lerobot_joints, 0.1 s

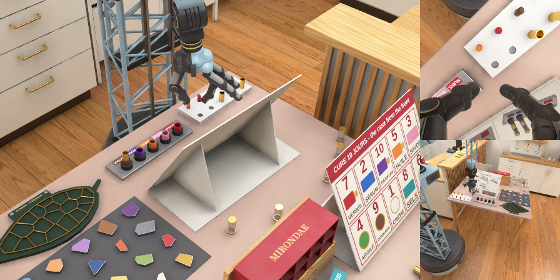R joints 38 54 4 126 -11 -1 -75, 460 -256 950, 5 4 -100, 65 76 6, 31, tips 0 -28 176, 30 124 157, 0 26 178, -30 125 157. Torso joints 788. Base. Camera 1418 -1150 1982, -52 52 -68, 69 72 2
{"j1.pos": 38.3, "j2.pos": 53.9, "j3.pos": 4.1, "j4.pos": 126.3, "j5.pos": -10.9, "j6.pos": -0.9, "j7.pos": -74.7, "grip.pos": 20, "thumb_x.pos": 0.0, "thumb_y.pos": -28.4, "thumb_z.pos": 176.2, "index_x.pos": 30.3, "index_y.pos": 124.5, "index_z.pos": 157.2, "middle_x.pos": 0.0, "middle_y.pos": 25.8, "middle_z.pos": 178.4, "ring_x.pos": -30.3, "ring_y.pos": 124.7, "ring_z.pos": 156.7, "t1.pos": 787.6, "forward.pos": 0.0, "left.pos": 0.0, "turn_left.pos": 0.0}

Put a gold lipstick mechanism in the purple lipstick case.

{"j1.pos": 30.8, "j2.pos": 54.7, "j3.pos": 3.1, "j4.pos": 130.5, "j5.pos": -7.8, "j6.pos": -6.2, "j7.pos": -71.0, "grip.pos": 20, "thumb_x.pos": 0.0, "thumb_y.pos": -28.6, "thumb_z.pos": 176.2, "index_x.pos": 30.3, "index_y.pos": 125.0, "index_z.pos": 157.1, "middle_x.pos": 0.0, "middle_y.pos": 25.5, "middle_z.pos": 178.4, "ring_x.pos": -30.3, "ring_y.pos": 124.8, "ring_z.pos": 156.6, "t1.pos": 787.6, "forward.pos": 0.0, "left.pos": 0.0, "turn_left.pos": 0.0}
